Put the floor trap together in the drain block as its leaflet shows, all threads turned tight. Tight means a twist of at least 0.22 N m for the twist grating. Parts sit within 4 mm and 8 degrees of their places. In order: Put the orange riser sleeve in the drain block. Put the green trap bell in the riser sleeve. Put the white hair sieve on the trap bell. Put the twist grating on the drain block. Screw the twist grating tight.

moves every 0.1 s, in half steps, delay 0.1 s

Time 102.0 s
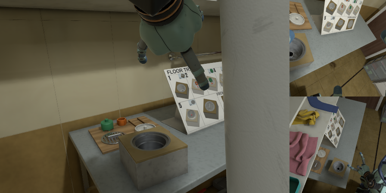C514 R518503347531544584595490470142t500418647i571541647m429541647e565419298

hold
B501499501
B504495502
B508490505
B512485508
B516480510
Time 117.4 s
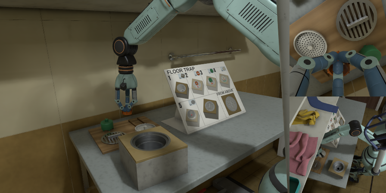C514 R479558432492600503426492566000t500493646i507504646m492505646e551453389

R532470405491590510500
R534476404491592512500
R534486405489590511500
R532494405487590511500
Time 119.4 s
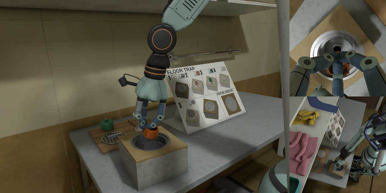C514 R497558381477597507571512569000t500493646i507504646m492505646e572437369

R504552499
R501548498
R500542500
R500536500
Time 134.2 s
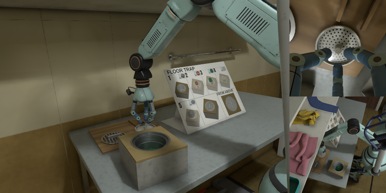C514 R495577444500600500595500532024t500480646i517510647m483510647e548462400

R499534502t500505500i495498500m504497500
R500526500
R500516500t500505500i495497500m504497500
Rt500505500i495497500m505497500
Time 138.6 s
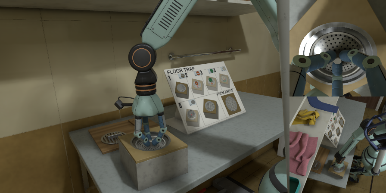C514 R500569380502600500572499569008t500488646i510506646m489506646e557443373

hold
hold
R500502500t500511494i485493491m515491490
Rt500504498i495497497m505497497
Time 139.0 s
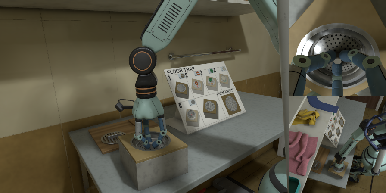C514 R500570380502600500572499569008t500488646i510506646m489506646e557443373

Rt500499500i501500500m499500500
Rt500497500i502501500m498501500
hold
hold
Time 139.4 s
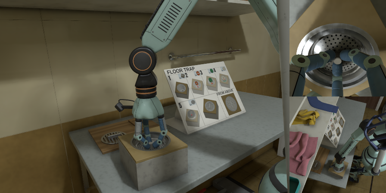C514 R500570380502600500572499569013t500486646i512507646m486507646e557444373

R500498500
R500492500
R500482500t500501500
R497468503501498502500
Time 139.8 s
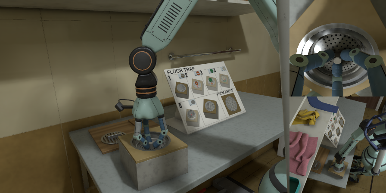C514 R500569380502600500572499569014t500485646i512507646m486507646e558443373

R494456509503494505500t500495500i506504500m495503500
R484454523507484512500t500493500i507504500m494504500
R471458538513472522500t500493500
R458470557519458530500
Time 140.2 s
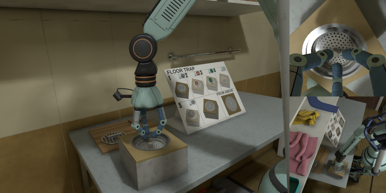C514 R497560384494600504566501576024t500480646i517510646m482510646e565439372

R445482574525446531500
R436496584527440524500t500499500
R432506590527436514500t500500501
R430520593521436497500t500500501
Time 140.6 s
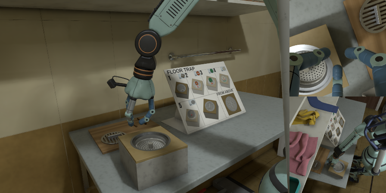C514 R484557401472595513530496595029t500478646i519511646m480511646e563441375

R430532591513438483500
R434546586503442472500
R437558580499446465500
R448558563494456467500
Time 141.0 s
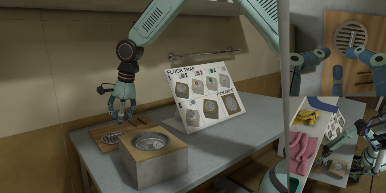C514 R470565420482598508483489598029t500478647i519511646m480511646e544457387

R460552549493466473500
R475538533494478482500
R487524517496488491500
R494512507499494496500
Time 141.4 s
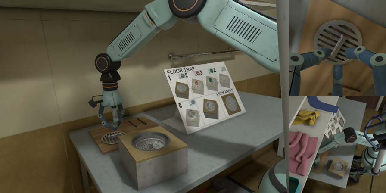C514 R462575429499600500460500592029t500478647i519511646m480511646e532474394

hold
hold
hold
R500508500
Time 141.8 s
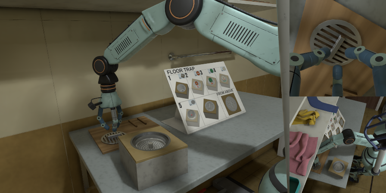C514 R462576429500600500458500591029t500478647i519511646m480511646e531475394

R500518500
R500528500
R498532499t500505500i496498500m504498500
R498526499
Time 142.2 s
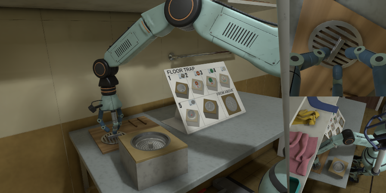C514 R462580429500600500459500591028t500478647i519511646m480511646e530477395

R500516500t500506500i496498500m504498500
R502508501500498500500t500505500i496497500m504498500
Rt500501500i496497500m504498500
Ri496497500m504498500
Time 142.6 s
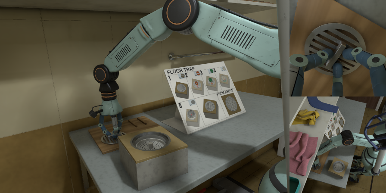C514 R462583429500600500458500591017t500484647i514508647m485509646e529478395

Ri495497500m504497500
Ri495497500m504497500
Ri495497500m500499500
Ri494496499
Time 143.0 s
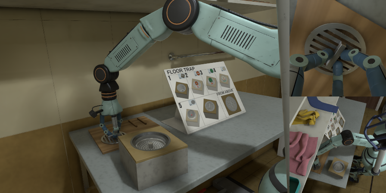C514 R462583429500600500458500591012t500483647i510507648m489507647e529478395

Ri494495499
Rt500507497i492494495m509495496
Rt500513494i486490489m516491491
Rt500518491i481487484m521488487
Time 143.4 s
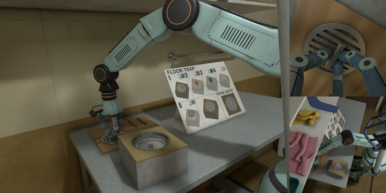C514 R462583429500600500458500591007t500483647i505505647m491506646e529478395

Rt500518491m516489489
R498498499i484488487m517489488
R498490499
R500482500
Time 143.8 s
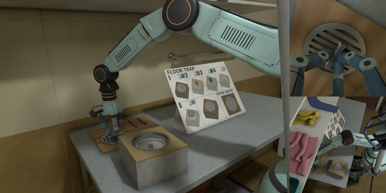C514 R462583429500600500458500591004t500484647i505505646m493505645e529478395

R503468497500496500500
R506456493500488500500
R513446483500470500500
R522444473500450500500
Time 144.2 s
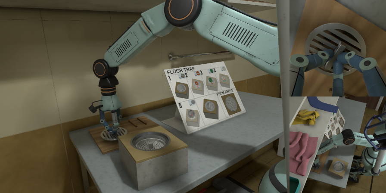C514 R463576428500600500451500587004t500484647i505505646m494505645e532472393

R531448463500430500500
R537454454500418500500
R539456446501408498500
R541460447499404498500
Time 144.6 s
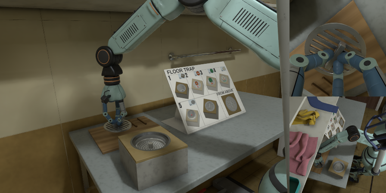C514 R470565419499600501413499549004t500484647i505505646m494505645e541459387

R541466447499404498500i485488488
R541470447499406498500
R541476447499406498500
R541482447498404499500
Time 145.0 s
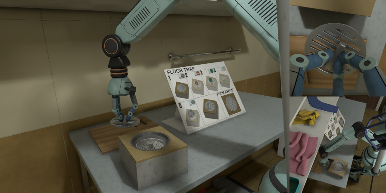C514 R479558408500600500402500479004t500484647i505505646m494505645e550450381

R541490447500404500500
R539496446501406498500
R539498448501404498500
R541500449499406498500
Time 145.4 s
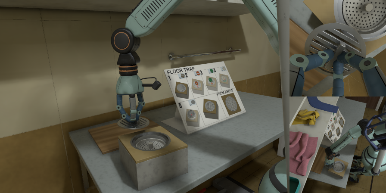C514 R488556396500600501442500419004t500484647i505505646m494505645e558444376

R543502447499406498500
R541504449500408500500
R535504454500416500500t500518490i486488489
R529502462499430498500
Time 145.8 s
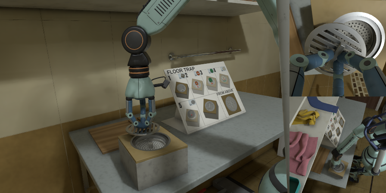C514 R497557384499600501509501400004t500484647i505505646m494505645e564440372

R520502472499450498500
R513500483500470500500t500517491i482488486
R506500493500486500500
R502500499
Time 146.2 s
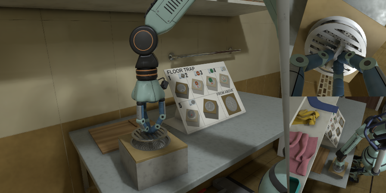C514 R501557379500600501541501409004t500484647i505505646m494505645e566439370

hold
hold
R500504500502500501500
R500512500503500503500
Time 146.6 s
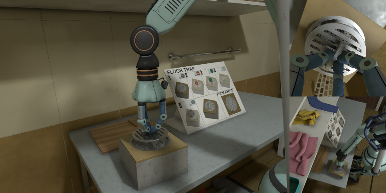C514 R501558379500600500541500409004t500484647i505505646m494505645e566439370

R501520498503500503500
R499522498503500503500
R498520499502500501500
R499514502499500498500
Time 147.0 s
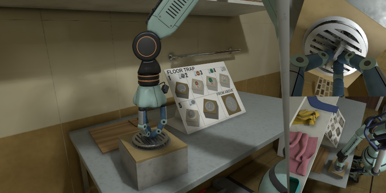C514 R501562379498600503541503409004t500484647i505505646m494505645e564440371

R501508502497500497500
R500502500496500499500
R500500500496500499500
hold
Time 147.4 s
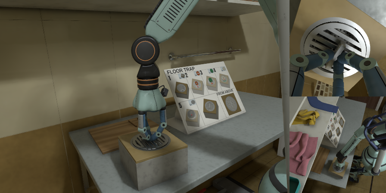C514 R501564379500600501541501409004t500484646i504505646m494505645e562441371

hold
R500500500500514500500
R498500499500532500500
R498500499500556500500
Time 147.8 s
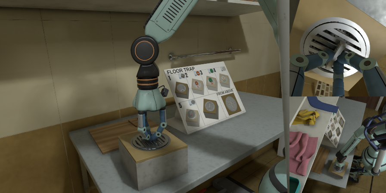C514 R501564379500600500534500406004t500484646i505505646m494505645e562441371

R496500499500578500500
R496500501500590500500
R496500501500596500500
R496500501499600502500
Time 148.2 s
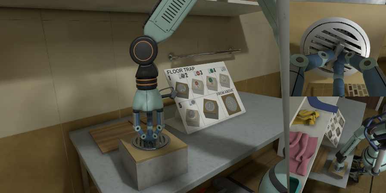C514 R500564379500600500476500403004t500485646i505505646m494506645e561441371

R497500503499600502500
R497500503500602500500
R497500503500602500500
R499500504500600500500
